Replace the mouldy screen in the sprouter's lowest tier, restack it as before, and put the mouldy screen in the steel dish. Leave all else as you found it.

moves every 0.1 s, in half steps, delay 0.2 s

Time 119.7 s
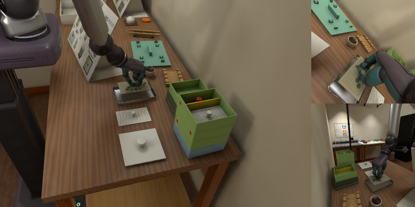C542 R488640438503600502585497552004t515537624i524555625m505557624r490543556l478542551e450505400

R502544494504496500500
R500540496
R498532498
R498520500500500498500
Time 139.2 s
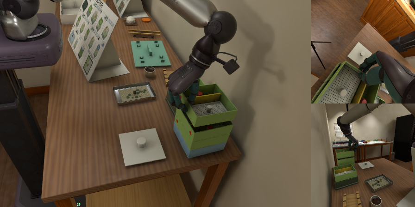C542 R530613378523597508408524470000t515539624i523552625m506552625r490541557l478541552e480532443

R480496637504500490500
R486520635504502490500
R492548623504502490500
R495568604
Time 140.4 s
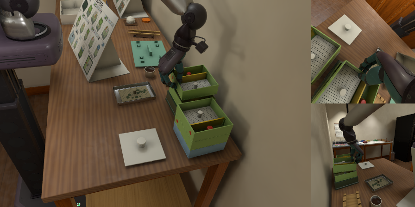C542 R527624417533594510411535472000t515539624i523553625m506552625r490543555l478542551e471525469

R504498492506496500500
R507498486508490502500
R507502484
R503506488
R500510494
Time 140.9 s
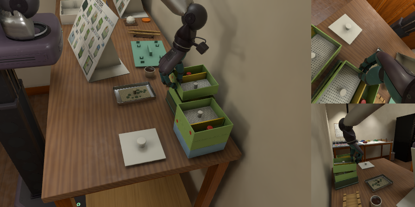C542 R527624416533594512411535471000t515539624i523553625m506552625r490543555l478542551e471525468

R498510496
R496508496500500500500
R496506494498500502500
R496506496494500502500
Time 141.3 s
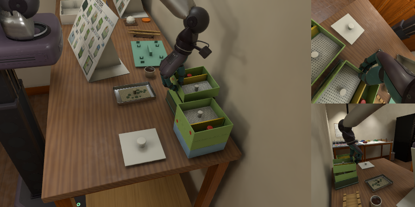C542 R528625415532594515411535469000t515539624i523553625m506552625r490543555l478542551e473526466

R498506500490500504500
R500504504490500508500
R502502504491500512500
hold
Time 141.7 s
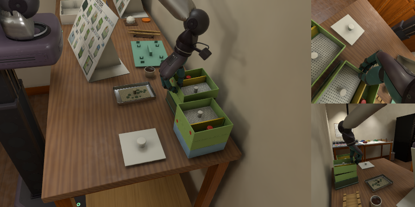C542 R528627414530595513411533469000t515539624i523553625m506552625r490543555l478542551e473528467

R500500500496500508500
Rt502523490i499493498
hold
hold
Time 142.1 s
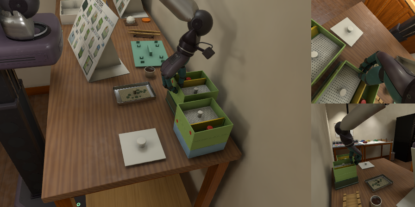C542 R528627415524597509409526467000t515539624i523553625m506552625r490543555l478542551e474531468

hold
hold
hold
R500500500
R500500500502500498500
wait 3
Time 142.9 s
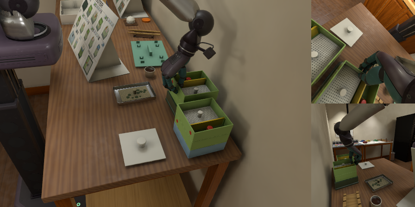C542 R528627415524597509409525467000t515539624i524553625m506552625r490543555l478542551e475532467

R498500500500500500500t501512496i499496498m500495498
Rt500501500i500499500m500499500
R498498498t500498500i500502500m500502500
Rt500496500i500504500m500504500
R500496498t500490499i500512500m500512500r500499502l500499501
R498492498t500490499i500513500m500513500r500498506l501497503
R498474498t500494500i500508500m500509500r500498504l501498505
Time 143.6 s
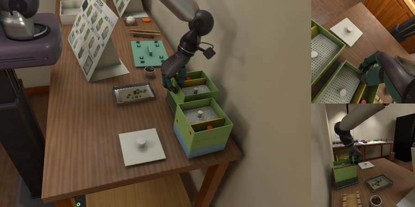C542 R528627415524597509409525467003t515536625i524555625m507554625r490543555l478542551e475532467

R498458498m500503500r500498507
R498448498l500500502
R498448494r500499505l500501503
R495456476
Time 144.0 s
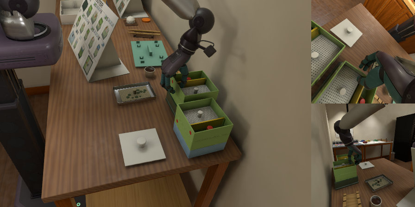C542 R528625415524597509409525467023t515528624i524566625m507566625r490541561l479539555e474530467

R492462452l500500503
R488468418500502500500e512496463
R489470392
R496474374500504500500
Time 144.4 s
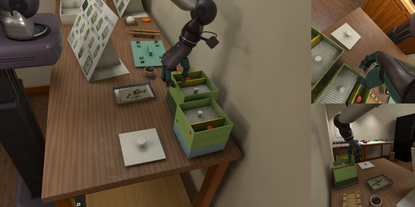C542 R528618412524597509409525467023t515528624i524566625m507566625r490540566l478540558e473527466

R504484366
R514502367498502502500
R520520377498502502500
R519528399
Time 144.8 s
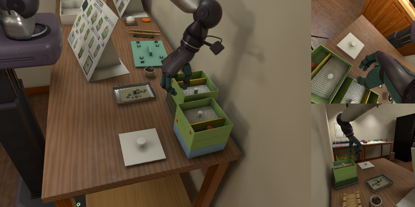C542 R527613395524597509408525469023t515528624i524566625m507566625r490540566l478539559e476527456

R512528423
R506520454
hold
hold
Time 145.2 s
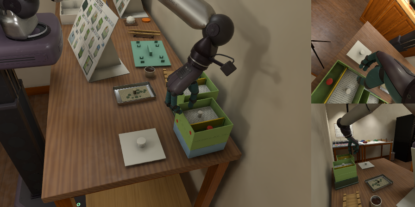C542 R530617378522597508408524469023t515528624i524566625m507566625r490540566l478539559e481534443

hold
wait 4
R498496500
hold
hold
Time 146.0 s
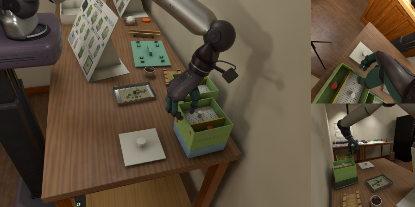C542 R531618375523597508408524469023t515528624i524566625m507566625r490540566l478539559e482536441

R498510500t500505500i500496500m500496500
R498526500500502500500
R498542500t500505500i500496500m500496500
R498548500t500505500i500496500m500496500
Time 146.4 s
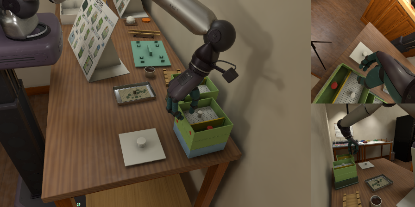C542 R531619375523597508408524469019t515530624i524564625m507564625r490540566l478539559e482536441

R496546500t500504500i500496500m500496500
R496540500t500504500i500495500m500496500
R496526500t500505500i500495500m500496500
Ri500495500m500496500
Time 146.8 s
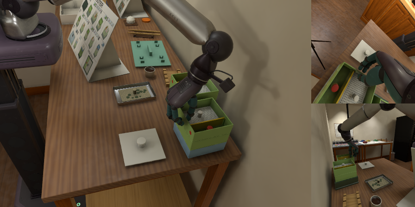C542 R531626375523597507408524470008t515536624i524559625m507559625r490540566l478539559e483539440

R498506500t499500500i499495500m500495500
Ri499495500m500495500
Rt500506498i499498499m500499499
Rt502516495i499496498m499497498r500501498l501500499
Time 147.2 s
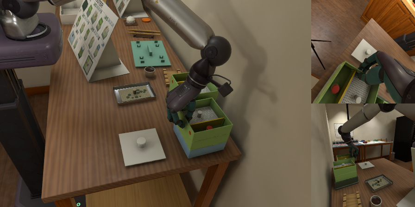C542 R531629375523597507408524470002t515537625i524554626m507554625r490540566l478539559e484541440

Rt503525490i498493496m499494496r500500497l501500497
Rt503525490i498490496m499492496
R496494500m499491495r500500497
R496478500r500500497l500500498
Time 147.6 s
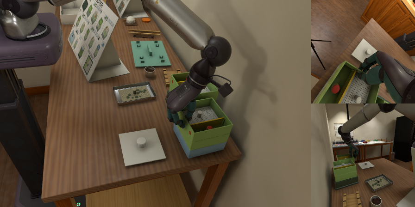C542 R531629375523597507408524470000t515540624i524553625m506553625r491540564l479539557e484541440

R498456500i497490495l500500498
R498424500500500498500r499500497l500501498
R496396502502500496500e482452511
R496374504502500494500r500501497l500501498e476438511
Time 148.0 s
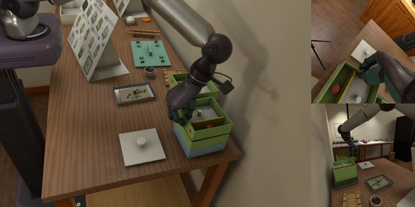C542 R531626375522597507408524470000t515540624i524553625m506553624r491540561l479540555e483540440

R494360506502500494500
R494354510502500494500
R493356516502500494500t502522491i497489496r500501499l500501498
R489368525
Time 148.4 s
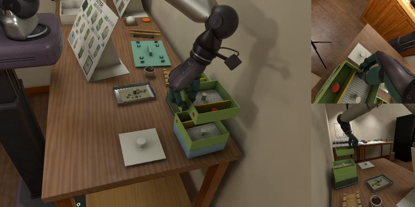C542 R531607376525597508408526470000t515540624i524554625m505553624r490541558l478541553e480531441

R488386535502502496500
R484422543502502496500i498488495r499501499
R483462555
R477504569502500496500
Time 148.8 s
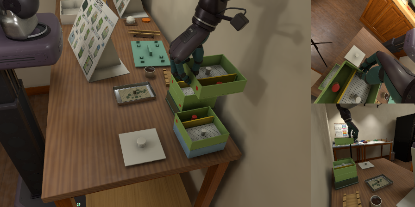C542 R530587379527596508409528471000t515540624i522554625m505553624r490542557l478542551e475521444

R476536583502500496500
R474556589502500494500
R478566593e479498573
R486572597502500494500
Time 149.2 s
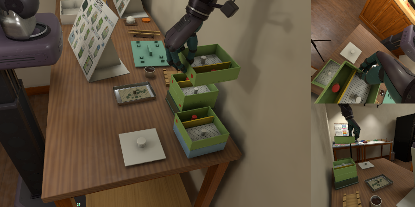C542 R527588390529595509409530471000t515540624i523554625m505553624r490542556l478542551e470516451

R497578602
R505584602502502496500
R506588594502502496500
R505582570
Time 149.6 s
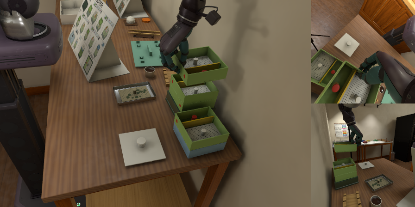C542 R525599405531595510410533472000t515540624i523554625m505553624r490542556l478542551e467515462

R502568546502500496500
R499544522
hold
hold
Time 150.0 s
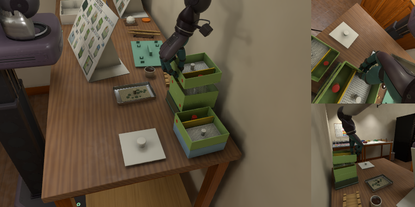C542 R527612416533594510410534473000t515540624i523554625m505553624r490542556l478542551e467520469

hold
hold
R502502492504498498500
R507504486506498500500
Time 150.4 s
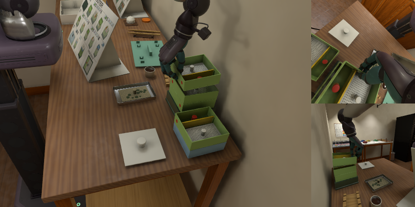C542 R527614417533594510410534472000t515540624i523554625m505553624r490542556l478542551e468521469

R507506484
R506508490504498500500
R502510494
R498510498
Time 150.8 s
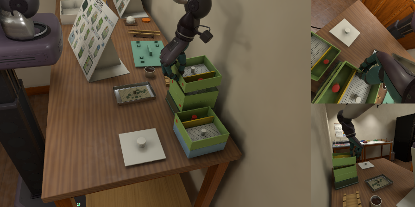C542 R528614415533594512410535472000t515540624i523554625m505553624r490542556l478542551e469521467

R496508496500500500500
R496506494496500502500t501522491m500492496r500501499
R496506496492500502500
R498506500490500504500
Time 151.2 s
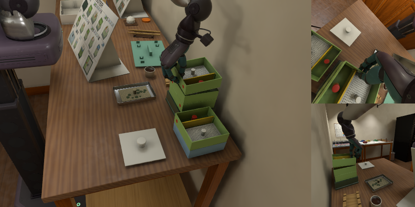C542 R528616415532594513411535472000t515540624i523554625m505553624r490542556l478542551e470522466

R500504504490500508500
R502502504491502512500
hold
R500500500496500506500
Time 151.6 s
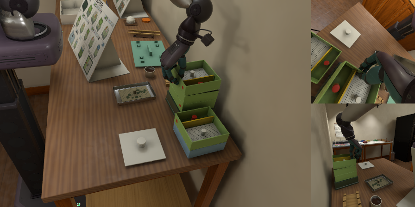C542 R528617415529595508409530471000t514540624i523554625m506554624r490543556l478542551e471524468

hold
hold
R498500498500500500500
hold
hold
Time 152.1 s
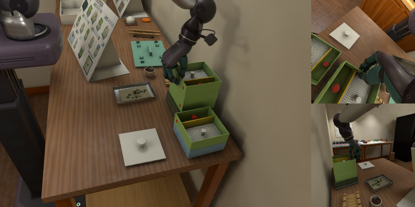C542 R528618415525597506408526470000t514540624i523554625m506554624r490543556l478542551e472527468

Rt501517493i499491496m500494497
R498498500t500506498i500497499m500498499
R498496500t500499500i500501500m500501500
Rt500497500i500503500m500503500
R498494498t500495500i500505500m500505500
R498490498t500489499i501512500m500512500r500498504l500499504
R498472498t500491500i500510500m500509501l500499503
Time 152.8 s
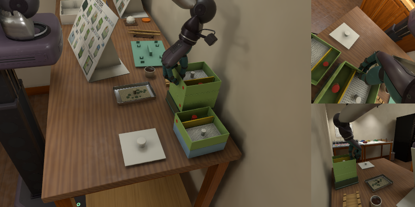C542 R528617415525597506408526470003t515537625i524556625m506556625r490543556l478542551e472527468

R498454498i500506500r500498507l501498506
R500446496l500499503
R499448486r500500504l500500503
R502460460r500500502l500500502
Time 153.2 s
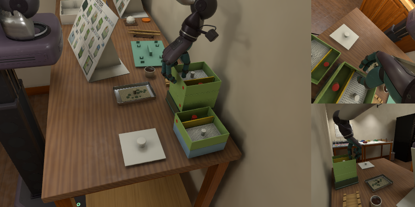C542 R528613415525597506408526470022t515528624i524566625m506565625r490541561l478540555e471525468

R505470430502500502500r500500502
R507486396r500500502
R510502371l501500501
R510532365e548548414
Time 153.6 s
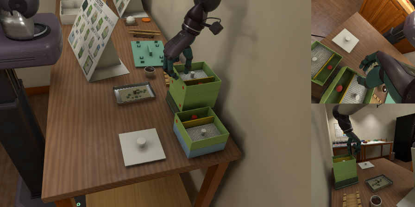C542 R529607409525597506408526470023t515528625i524566625m506566625r490540565l478540558e471523465

R510560369500498502500
R507588384l500499501
R501600396500498502500
R496594418
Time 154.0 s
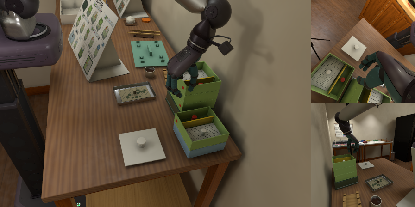C542 R531612389524597507408525470023t515528625i524566625m506566625r490541566l479540559e477528453

R495576440
R494548464
hold
hold
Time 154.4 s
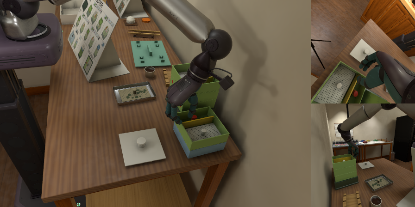C542 R531626376523597508408524470023t515528625i524566625m506566625r490541566l478539560e483539442

hold
R498500500
hold
R498500500t500506500i500495500m500495500
R498512500
R498524500i500495500m500495500
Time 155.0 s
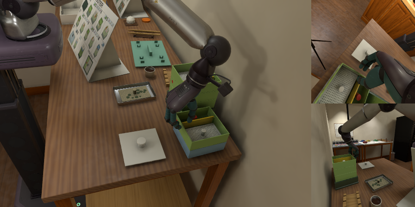C542 R531628375523597507408524470023t515528625i524566625m506566625r490541566l478539560e484541440

R498540500t500505500i500495500m500495500
R498548500t500505500i500495500m500495500
R498548502t500505500i500495500m500494500
R498542502t500505500i500494500m500494500
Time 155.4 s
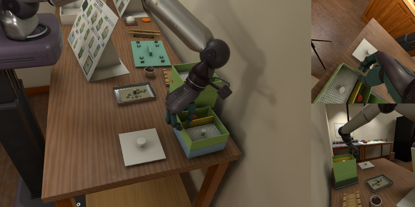C542 R531631375523597507408524470011t515534625i524560625m506560626r490541566l478539560e484542440

R498528502t500505500i500494500m500494500
Rt501505498i499498499m500498499
Rt502514495i498496498m499495497r500500498l501501498
Rt503522490i498493496m499493495r500500497
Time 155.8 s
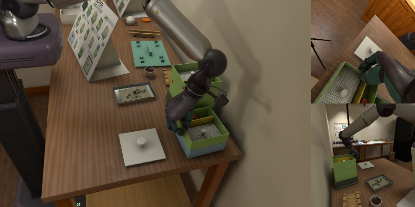C542 R531638375523597507408524470001t515538625i524554626m506553626r490541566l478539560e485546439

R498502500t503524490i498491496m499491495l501501497
Ri498491496m500490495r500500497
Rr500500497l500500498
Rl500500498
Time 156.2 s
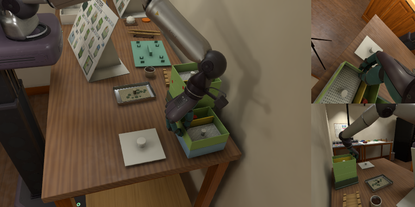C542 R531639375523597507408524469000t515540624i524553625m506553625r490541563l479540557e485547439

R498498500r500500497l500500498
R498482500
R498464500t502523490r500501497l500501498
R500448496
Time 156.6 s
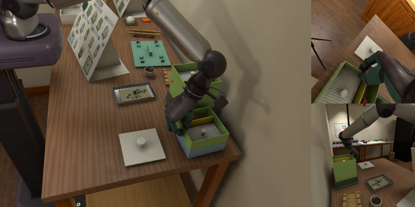C542 R531639375523597507408524469000t515539624i523553625m508553625r490541560l479540555e485547439

R500434492502500498500
R505414482502502496500m497490495r500501498l500501498
R509390474502502494500
R509374478502502494500e483448487
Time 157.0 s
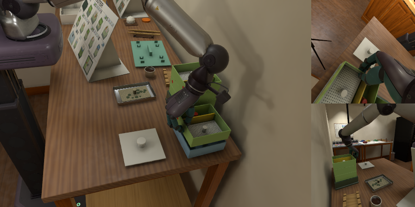C542 R531633375523597507408524470000t515539624i523553625m508553625r490541558l478541553e484543439

R506368492502500494500
R501378526502500494500
R495392560502500494500
R486414597502500492500
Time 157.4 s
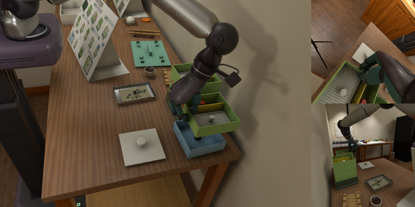C542 R532616371525596508408526471000t515540624i523553625m505553625r490542556l478542551e482536437

R480434623502500492500
R474456641504500492500
R473474649504502494500
R473500645504502494500e449464600
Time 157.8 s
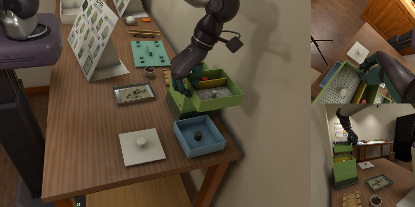C542 R532601383529595509409530471000t515540624i523553625m505552625r490542556l478542551e476524446

R476520637e456480592
R479532613502500496500
R484530587502500496500
R488520553
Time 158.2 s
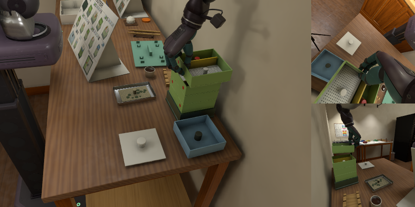C542 R528600405532594510410533472000t515539624i523553625m505553625r490542556l478542551e468517462

R493510526
hold
hold
hold
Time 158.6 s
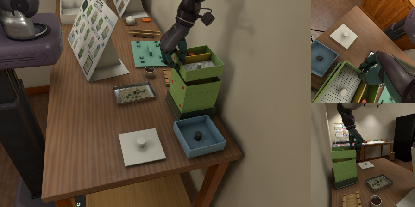C542 R526604416533594510410535472000t515539624i523553625m505553625r490542556l478542551e465516469

hold
R502498492504494498500
R505500484506490498500
R507502484506490498500t501523490r499501499
R503506488
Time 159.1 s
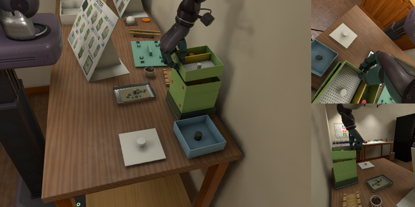C542 R527604417533594511411535472000t515540624i523553625m505553625r490542556l478542551e465516469

R500510494
R498512496502498500500
R496510496500500502500
R496506494498500502500
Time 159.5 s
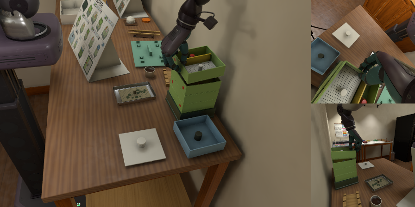C542 R528605415533593514412536469000t514540624i523553625m505553625r490543556l478542551e466517467

R496504496492500504500
R498504500490500504500
R500504504488500509500
R502502504491500512500
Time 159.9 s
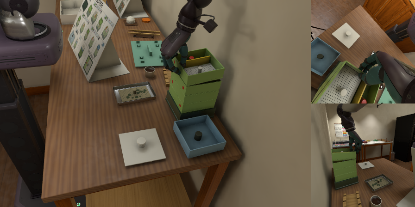C542 R527607414532594514412534468000t514540624i523553625m505553625r489543556l478542551e467518467

hold
R500500500
hold
hold
